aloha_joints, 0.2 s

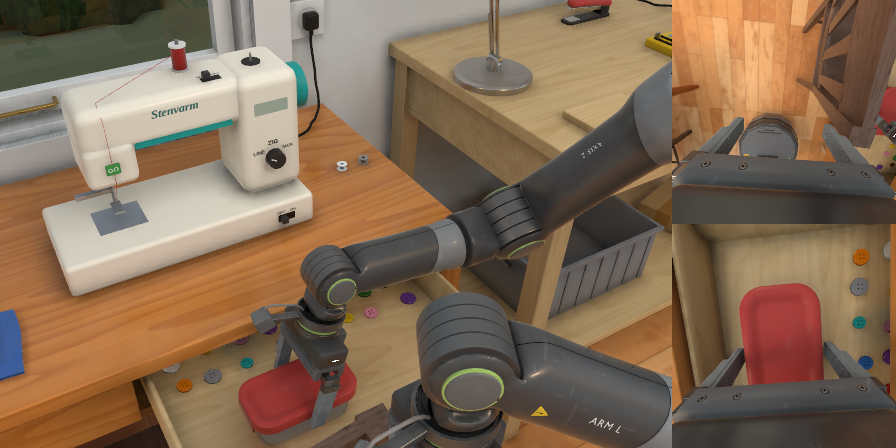R joints 19 30 72 30 -78 -4, 559 -439 698, 26 0 -97, -1 -100 0, 110. L joints 63 -22 55 -4 -115 31, 594 -81 932, 0 0 -100, 0 -100 0, 110. Torso joints 683. Camera 843 166 1511, -39 -69 -60, -87 49 0
[1.107, -0.382, 0.966, -0.063, -2.015, 0.535, 1.00, 0.329, 0.528, 1.260, 0.526, -1.358, -0.071, 1.00, 0.683]

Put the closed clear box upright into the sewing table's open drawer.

[1.107, -0.383, 0.966, -0.063, -2.014, 0.535, 1.00, 0.335, 0.564, 1.344, 0.554, -1.441, -0.033, 1.00, 0.683]
